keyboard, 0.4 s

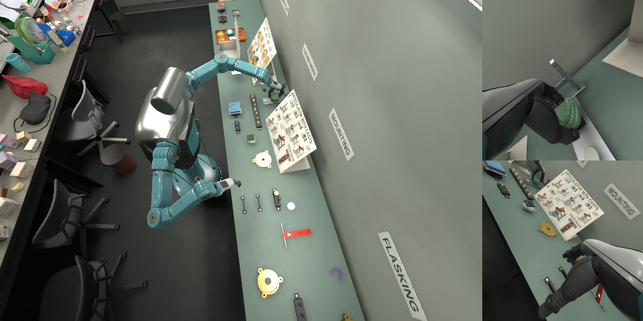R -102 999 327, 0 100 0, 87 0 50, 96, tips 15 -12 123, 21 106 124, 4 106 125. L 209 1115 1070, -1 100 -1, -99 -1 -16, 52, tips 15 -11 124, 21 -77 125, 4 -79 125. Base. Camera 1168, -3 90 44, 100 3 0

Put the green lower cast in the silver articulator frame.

L> a2 f10 s1 k1 x15
